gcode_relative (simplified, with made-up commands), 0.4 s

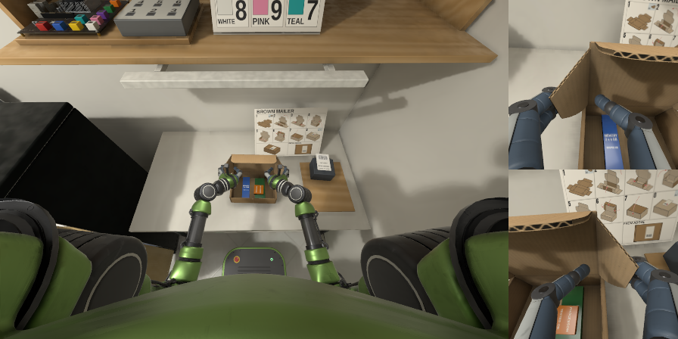R 531 -103 175, 85 3 -53, 4 -100 0, 39, tips 0 -13 145, 12 41 146, -12 45 147. L 536 107 176, 84 -7 -53, -8 -100 0, 35, tips 0 11 145, 12 -39 146, -12 -44 147. Base. Head 0 60. Camera 99 0 924, 50 0 -87, 0 -100 0

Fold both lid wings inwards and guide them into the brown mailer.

T1 G91 G1 X-1.8 Y-1.4 Z0.1 A0.2 B0.0 C4.2 S32.4
T1 M100 (thumb) 0.0 4.8 0.0
T2 G91 G1 X-1.8 Y1.2 Z0.1 A-0.2 B0.0 C-4.1 S22.2
T2 M100 (thumb) 0.0 -7.0 -3.4
T2 M100 (index) 0.0 5.9 -0.6
T2 M100 (middle) 0.0 5.9 0.0
